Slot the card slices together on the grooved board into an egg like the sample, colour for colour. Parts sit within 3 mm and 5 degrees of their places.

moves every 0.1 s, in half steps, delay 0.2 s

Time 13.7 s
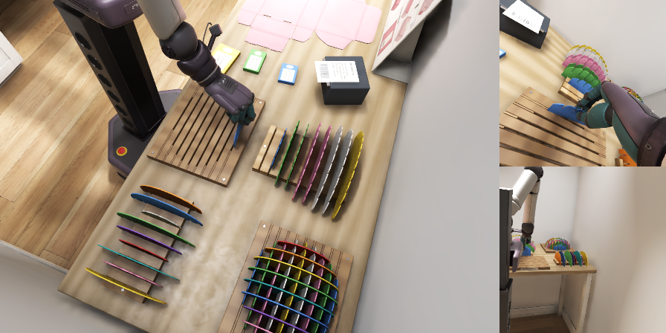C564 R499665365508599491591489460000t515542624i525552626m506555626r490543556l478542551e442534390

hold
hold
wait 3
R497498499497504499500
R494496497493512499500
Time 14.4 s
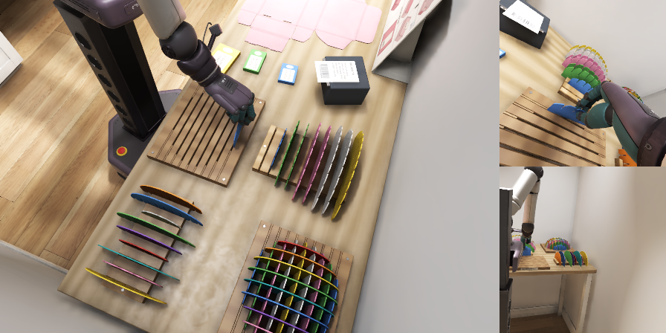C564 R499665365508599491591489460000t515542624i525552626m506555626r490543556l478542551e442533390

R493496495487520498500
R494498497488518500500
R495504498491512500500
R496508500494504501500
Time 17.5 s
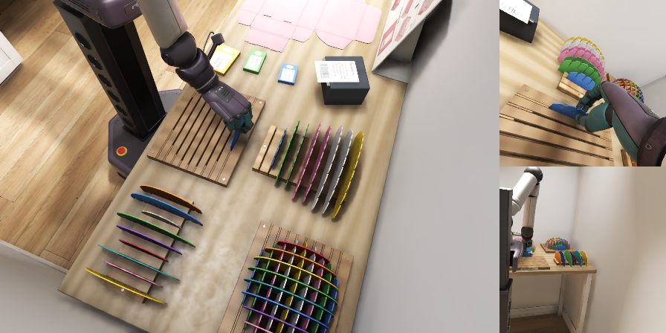C564 R498669363510599491586487451008t514536624i523559626m506559626r490541561l479539556e445536389

R542384481502490499500r500500502
R573406467502488499500
R600444454502486499500
R620480448502486499500
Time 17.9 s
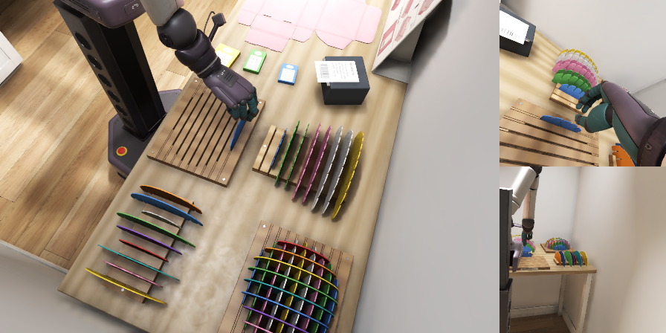C564 R502652362511599492588486454009t515535624i524559625m506559625r490540565l479539559e435527396

R618518449502488499500
R604554457501490497500
R576576468501492497500
R544580481
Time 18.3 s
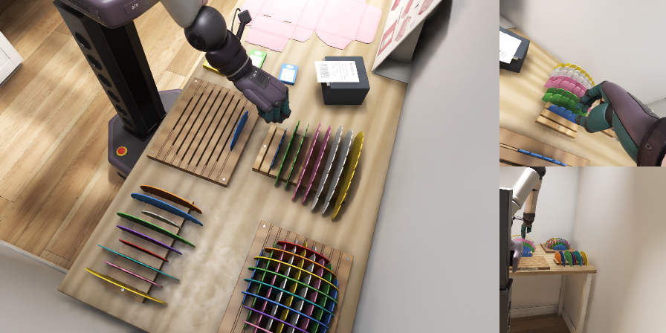C564 R521649354512599494591487461009t515535624i524559625m507559625r490540566l479539559e439536386

R519570492
R504554500
R496536502
R496520502
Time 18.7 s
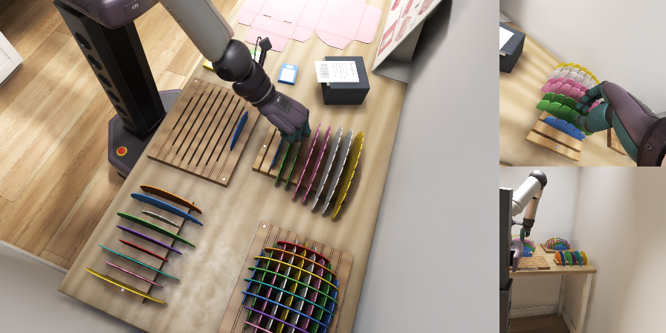C564 R529662350512599495592487463009t515535624i524559625m507559625r490540566l479539559e446545380

hold
hold
hold
hold
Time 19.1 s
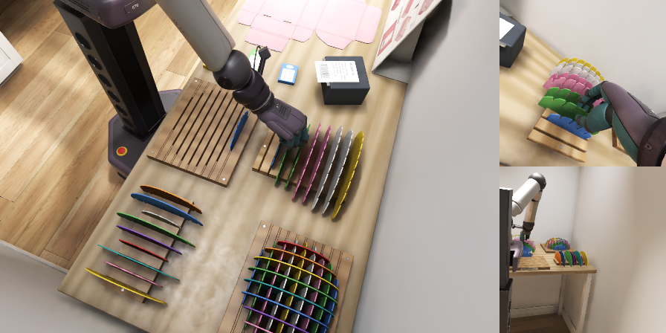C564 R529665350513599495592486463009t515535624i524559625m507559625r490540566l479539559e448547380

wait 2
Rt500505500i500496500m500496500
hold
Rm500496500
Rt500505500i500496500m500495500
Ri500496500
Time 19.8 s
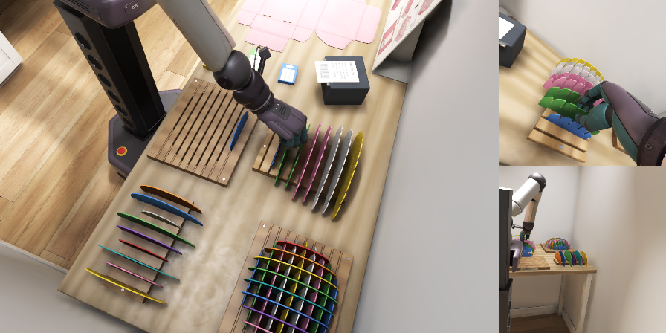C564 R529666350513599495592486463002t515539624i524556625m507556625r490540566l479539559e448547380

Rt500499500i500496500m499500500
Rt501506497i499499499m499498498
Rt501513495i498496498m499495497r500500497l500500498
Rt502518493i498494497m500493496l501500497
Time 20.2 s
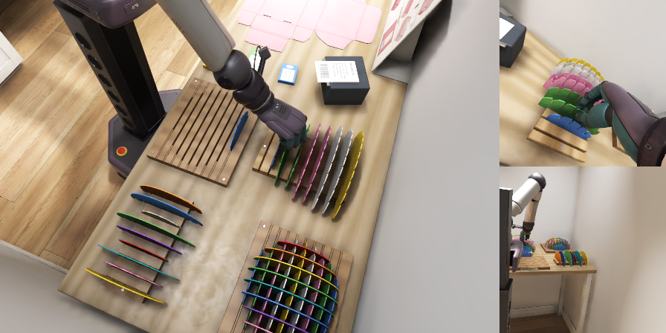C564 R529665350513599495592486463000t515539625i524553626m506554626r490540566l479539559e448547380

Rt502516494
R498492501r500500497l501501497
R498466501m499493497
R498430501r500500497l500500498
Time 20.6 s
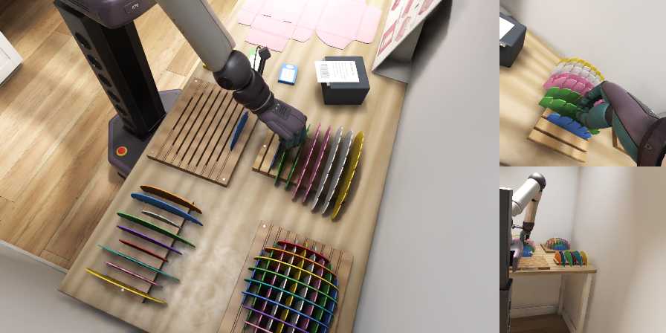C564 R529666350513599495592486463000t515542624i524554625m507554625r490540563l479539556e448547380

R495394503r500500497l500500498
R486374508498500501500
R467368515t501515495r500501497l500501498
R444378526496500502500
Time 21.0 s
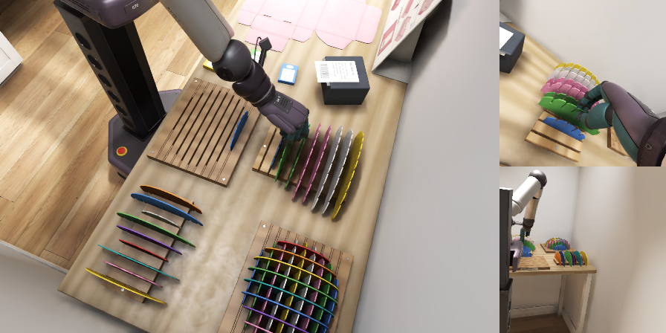C564 R529654351513599495592486463000t515542624i524554625m506554625r490540559l479540554e440539383

R414412535
R389448547499500503500i498493497r499501499l500501499
R375478555499500503500
R371496557499500503500
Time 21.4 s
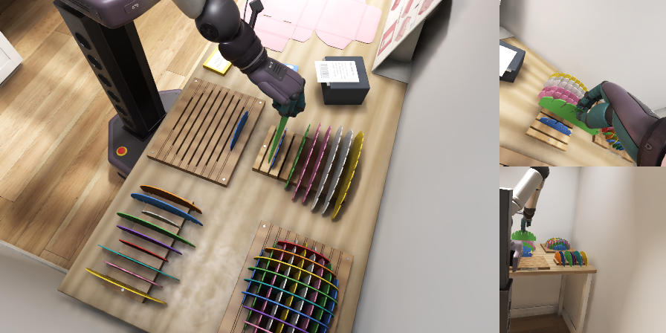C564 R519636355512599493592486463000t515542624i524554625m506554625r491541557l479541552e424528392

R381522553t501514494r500501499
R400548546499500503500
R434584529
R466608514499502503500
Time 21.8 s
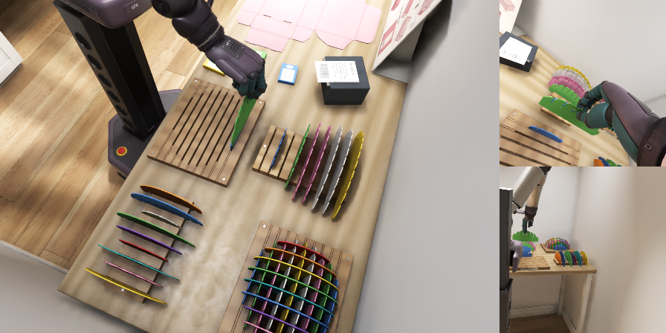C564 R499636363511599492592487463000t515542624i523554625m506554625r490542556l478541551e412523399

R488612507
R496598502
R496562500498500501500
R496532500
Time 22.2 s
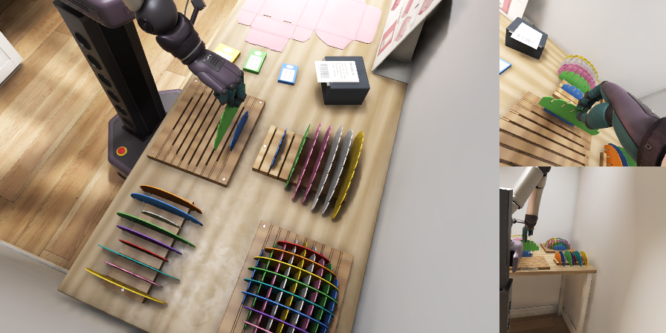C564 R493653366510599492592488462000t515542624i523554625m506554625r490542556l478541551e424528391

hold
hold
R501498502
hold
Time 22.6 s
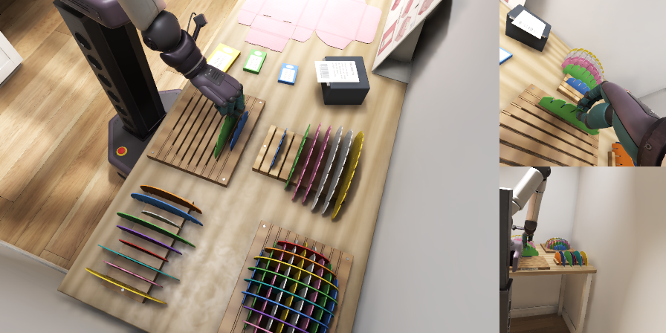C564 R492659366510599491592488463000t515542624i523554625m506554625r490542556l478541551e427531389

hold
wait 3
R498500501
R500502500500498504500
R500506500499496507500
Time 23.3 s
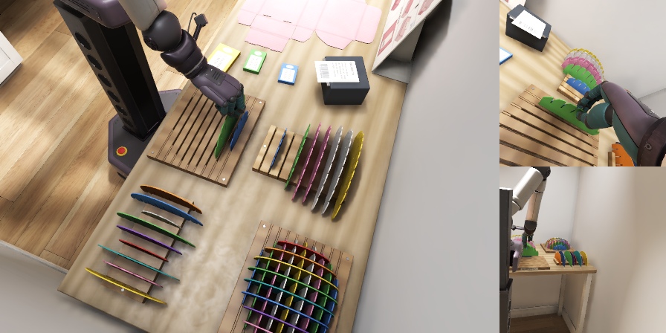C564 R493659366510599491592488463000t515542624i523554625m506554625r490542556l478541551e427530389

R501510502
R499512503
R499514503498500501500
R497512504
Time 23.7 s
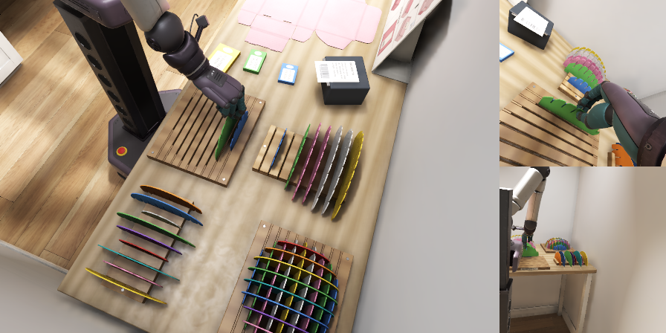C564 R493660366507599491593491464000t515542624i523554625m506554625r490542556l478541551e429531389

R499510507
R501508511
R503506510
R501510506504500498500
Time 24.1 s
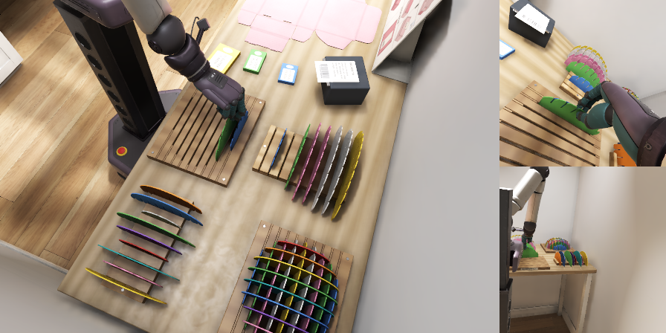C564 R493662366507599491593490464000t515542624i523554625m506554625r490542556l478541551e431532388

R498512501505500497500t500513495m499492496r500501500
R496514497507500496500
R494514494507500496500
R496512493505500497500
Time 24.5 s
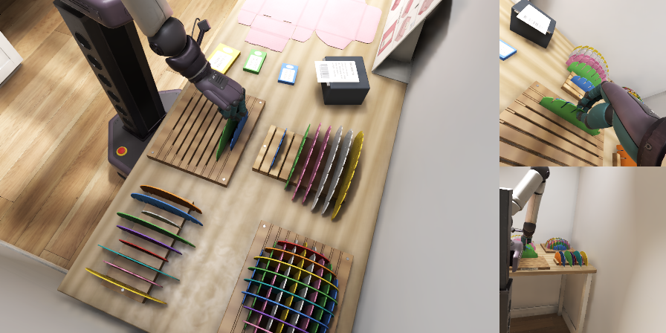C564 R493664367508599493593490464000t514542624i523554625m506554625r490543556l478541551e430534386

R496508493
R496504497502500499500
R497502499
hold
